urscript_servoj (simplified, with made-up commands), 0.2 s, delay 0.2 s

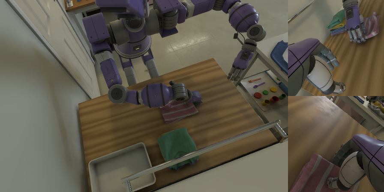R joints 99 4 -80 82 75 -61 -18, 458 179 18, 0 -5 -100, -1 100 -5, 36, tips 15 21 124, 22 73 125, 4 73 125, -12 74 122. L joints 118 99 -92 98 132 -57 -66, 427 425 122, 11 -13 -98, -64 75 -17, 40, tips 15 -19 125, 21 -74 125, 4 -74 126, -12 -75 122. Torso joints 327. Base. Camera 811 -122 872, -50 6 -86, 31 94 -11
right: servoj([1.7358, 0.0712, -1.3980, 1.4284, 1.3116, -1.0732, -0.3087])
right: rq_move(158)
right: set_thumb([0.015, 0.021, 0.124])
right: set_index([0.022, 0.073, 0.125])
right: set_middle([0.004, 0.073, 0.125])
right: set_ring([-0.012, 0.074, 0.122])
left: servoj([2.0669, 1.7254, -1.6129, 1.7124, 2.3031, -0.9906, -1.1501])
left: rq_move(149)
left: set_thumb([0.015, -0.019, 0.125])
left: set_index([0.021, -0.074, 0.125])
left: set_middle([0.004, -0.074, 0.126])
left: set_ring([-0.012, -0.075, 0.122])
set_torso([0.327])
set_base([0.000, 0.000, 0.0000])

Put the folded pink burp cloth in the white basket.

right: servoj([1.7265, 0.0698, -1.4017, 1.4210, 1.3063, -1.0650, -0.3160])
right: set_index([0.021, 0.073, 0.125])
right: set_middle([0.004, 0.072, 0.125])
right: set_ring([-0.012, 0.073, 0.122])
left: servoj([2.0668, 1.7244, -1.6131, 1.7110, 2.3035, -0.9908, -1.1505])
left: set_thumb([0.015, -0.020, 0.125])
left: set_ring([-0.012, -0.074, 0.122])
